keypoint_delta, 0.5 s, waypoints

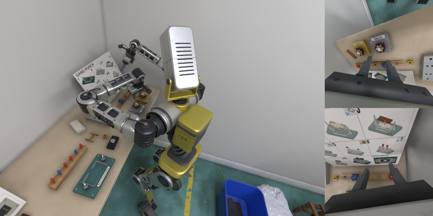R -227 583 1093, -42 91 3, 8 0 100, 56. L -85 626 824, -5 93 36, -72 22 -66, 40. Base. Camera 787, 9 65 75, 99 -13 0

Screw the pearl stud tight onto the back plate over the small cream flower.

R500499500 L506488484497496510486489518 B500500500
